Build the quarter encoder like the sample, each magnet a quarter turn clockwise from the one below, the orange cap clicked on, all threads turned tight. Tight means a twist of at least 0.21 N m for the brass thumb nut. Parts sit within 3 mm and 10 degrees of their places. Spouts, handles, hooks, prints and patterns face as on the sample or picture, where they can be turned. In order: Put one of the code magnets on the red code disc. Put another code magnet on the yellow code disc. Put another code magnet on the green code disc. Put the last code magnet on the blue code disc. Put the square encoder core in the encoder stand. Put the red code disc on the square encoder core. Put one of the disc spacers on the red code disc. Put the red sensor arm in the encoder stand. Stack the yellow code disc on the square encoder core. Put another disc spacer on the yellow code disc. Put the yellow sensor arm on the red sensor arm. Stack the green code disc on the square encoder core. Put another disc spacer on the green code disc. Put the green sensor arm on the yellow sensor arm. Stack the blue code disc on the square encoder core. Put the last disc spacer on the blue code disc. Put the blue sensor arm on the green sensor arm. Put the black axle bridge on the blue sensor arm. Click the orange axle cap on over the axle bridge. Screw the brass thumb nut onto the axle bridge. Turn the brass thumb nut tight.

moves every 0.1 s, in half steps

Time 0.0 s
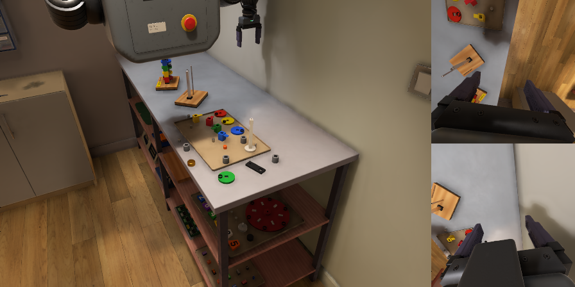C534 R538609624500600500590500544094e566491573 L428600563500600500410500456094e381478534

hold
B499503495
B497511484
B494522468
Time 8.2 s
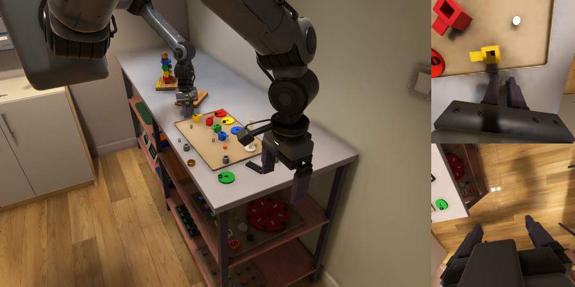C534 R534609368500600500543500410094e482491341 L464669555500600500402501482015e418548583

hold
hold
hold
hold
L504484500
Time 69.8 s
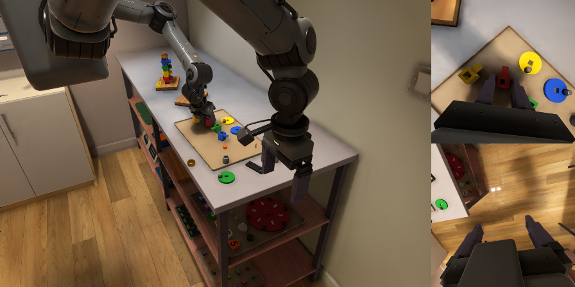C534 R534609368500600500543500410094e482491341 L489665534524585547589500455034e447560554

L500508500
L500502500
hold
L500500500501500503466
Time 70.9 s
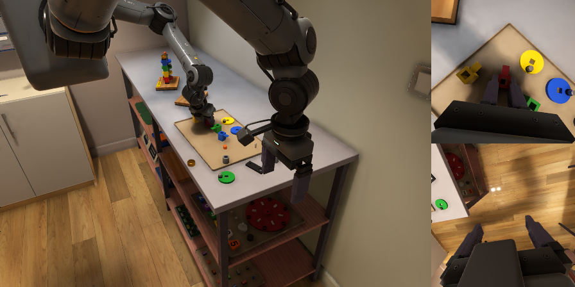C534 R534609368500600500543500410094e482491341 L489667534523585547589501455023e448561553

L499482502
L498462504
L496438516e504448521
L487422527500498500500e511414522
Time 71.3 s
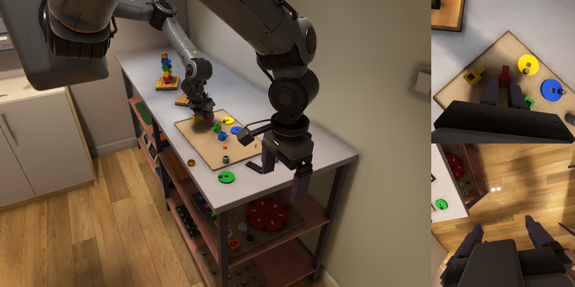C534 R534609368500600500543500410094e482491341 L489659536524585547589500455023e448555556

L482418544500496500500e499404534
L474428558e474426548
L466442573501494503500e456446560
L464452578499494502500e442454563
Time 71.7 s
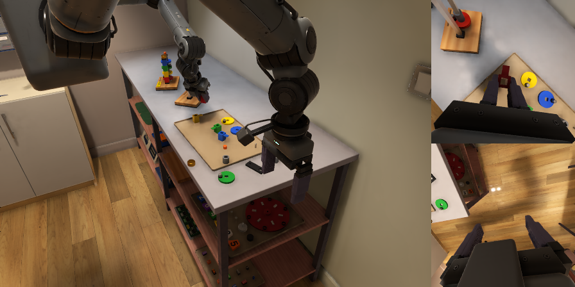C534 R534609368500600500544500410094e482491341 L483643548522585548590500457023e443538566

L465458581500494500500
L463458584500494500500
L464460583500494500500
L464460583502494501500
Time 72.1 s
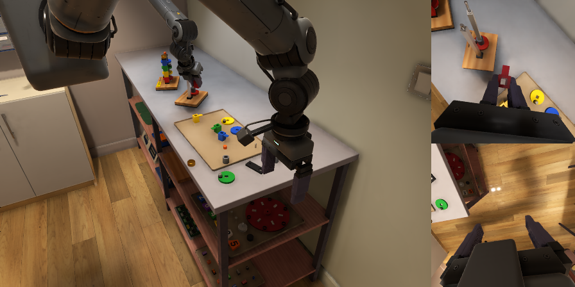C534 R534609368500600500543500410094e482491341 L475633566520585548592500461023e426530580

L464460583502494501500
L464458583500494500500
L464458583500494500500
L467464575500494500500
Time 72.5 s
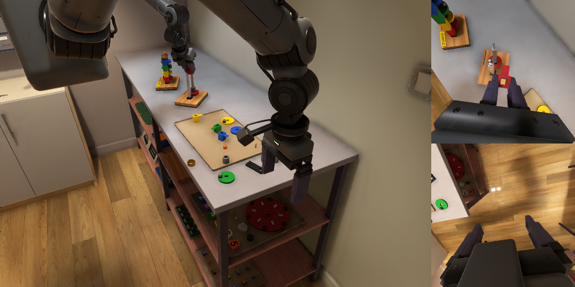C534 R534609368500600500543500410094e482491341 L467624585517585549594501466023e407525589

L475482555
L486500533
L494504515
L498502506
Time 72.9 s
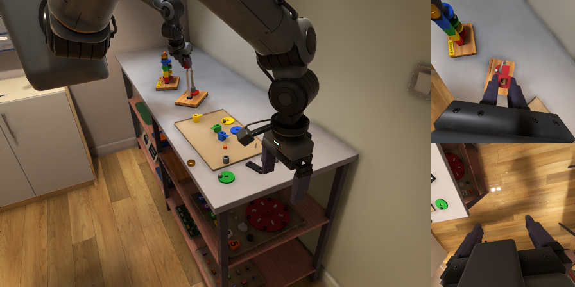C534 R534609368500600500543500410094e482491341 L463622593517585550594501467023e397525591

hold
hold
L500512500
L497522501500502500500
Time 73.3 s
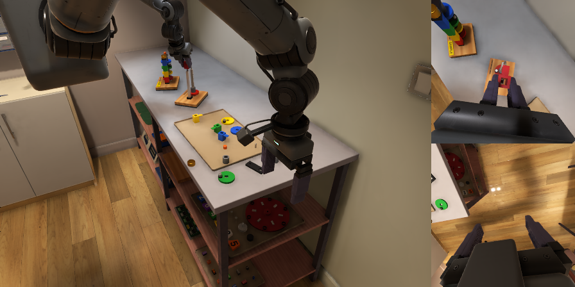C534 R534609368500600500543500410094e482491341 L463623593517585550594501467023e397526591

L497520501
L500514500
L500510500
L500508500
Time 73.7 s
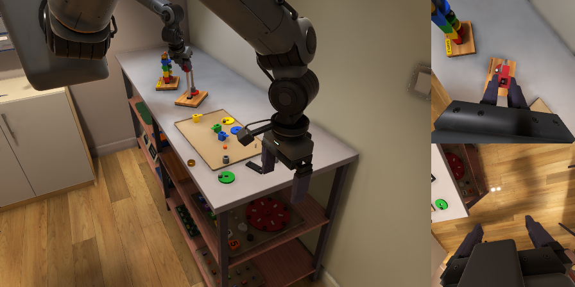C534 R534609368500600500543500410094e482491341 L463627594517585550594501466023e398528591

L500506500
hold
hold
hold
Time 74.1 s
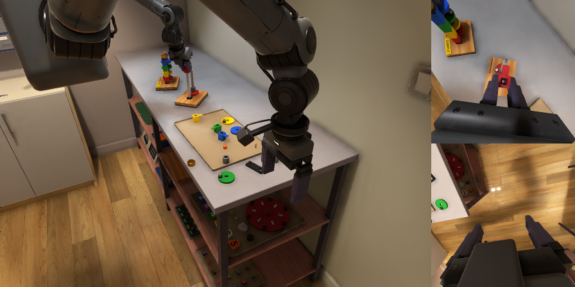C534 R534609368500600500543500410094e482491341 L463627594517585550594501466023e398528591

L500514500
L500532500e503528503
L500550500
L500560500
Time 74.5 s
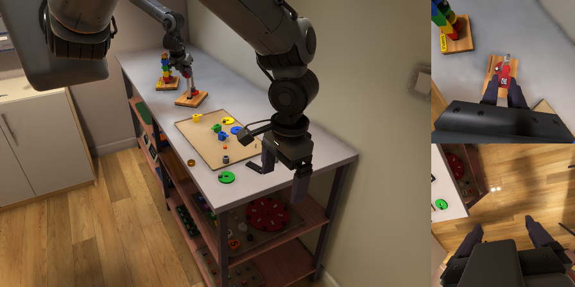C534 R534609368500600500543500410094e482491341 L463636594517585550594501466023e399533591

L500564500
L500566500e509542495
L500564500e505546493
L498564499
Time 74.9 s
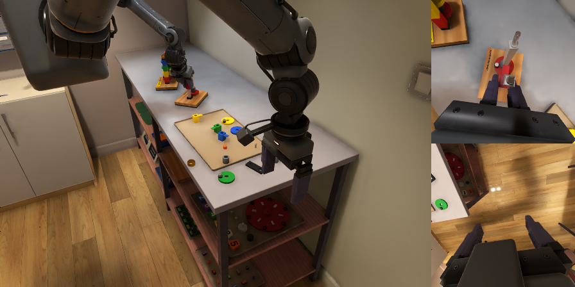C534 R534609368500600500543500410094e482491341 L463650594517585550594501466023e401541590

L498556499
L500546500
L500532500
L500520500500500500510
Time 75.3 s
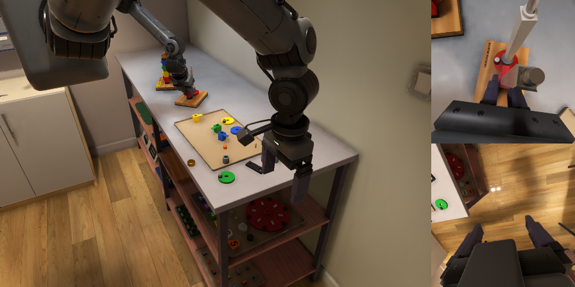C534 R534609368500600500543500410094e482491341 L463660594517585550594501466023e404547589

hold
L500502500
hold
hold
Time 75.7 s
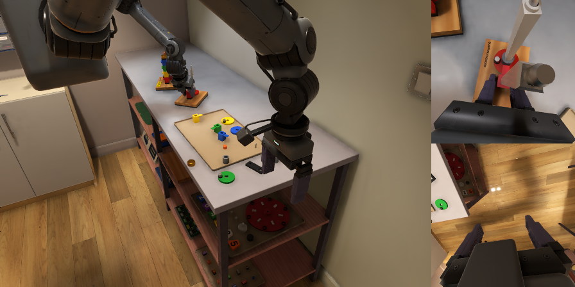C534 R534609368500600500543500410094e482491341 L463660594517585550594501466033e404547589

hold
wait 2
L500480500
L500456500
L502428501
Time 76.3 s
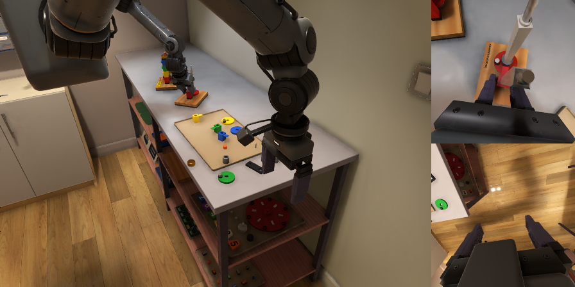C534 R534609368500600500543500410094e482491341 L463657594517585550594501466033e403545590

L500406500500498500500e478454511
L499396502e478450506
L500396500502498501500e482454508
L508402490e497460501
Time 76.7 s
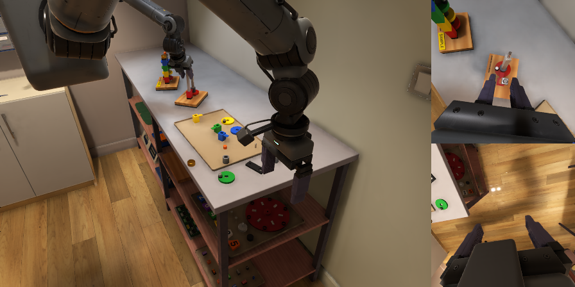C534 R534609368500600500543500410094e482491341 L463634594517585550594501467033e397535592

L522416477500498500529e521462496
L542466455e572468482
L558516437502498501500e611490467
L564544429e616518459
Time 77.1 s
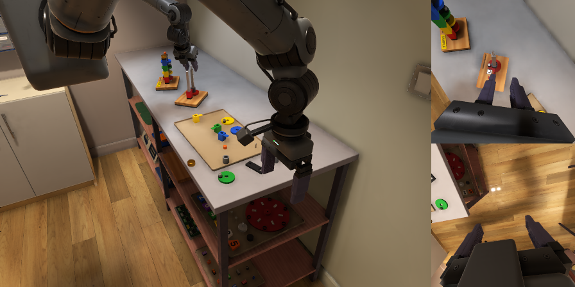C534 R534609368500600500543500410094e482491341 L471625584517585551595501468033e410529588

L563552431e605530454
L562552432
L562550432501498498500
L560552432
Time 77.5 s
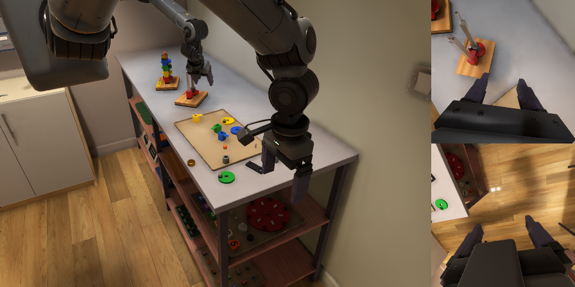C534 R534609368500600500543500410094e482491341 L485637569516584552595501469062e432537576

L560552432
L563552431
L563552431
L560552432e556540417
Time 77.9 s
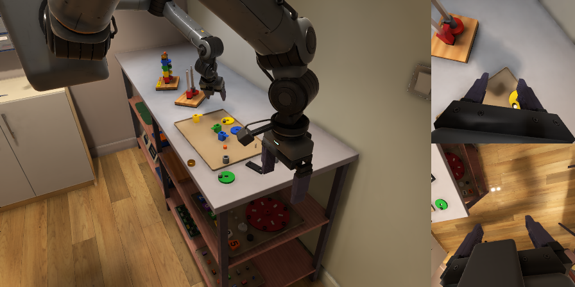C534 R534609368500600500543500410094e482491341 L499648554516584552595501470062e447547560

L558548437501498498500
L546538450
L530526465
L515510485
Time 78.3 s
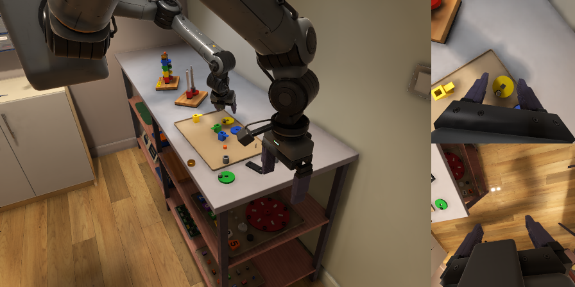C534 R534609368500600500543500410094e483491341 L509657543516584552596500471062e455555545

L506502496
hold
hold
L499512502
